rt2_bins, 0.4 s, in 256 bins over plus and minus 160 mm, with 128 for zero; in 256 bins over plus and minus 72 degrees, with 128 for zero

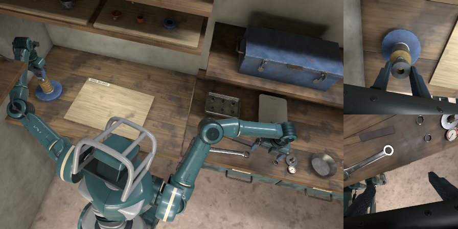R 391 -545 1073, 0 0 -100, 0 -100 0, 110. L 398 641 1040, -2 1 -100, 4 -100 -1, 37. Base. Camera -185 -211 2096, 50 11 -86, 34 -94 8

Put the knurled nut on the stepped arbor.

0 128 128 128 128 128 128 0 128 128 116 128 128 128 192 128 128 128
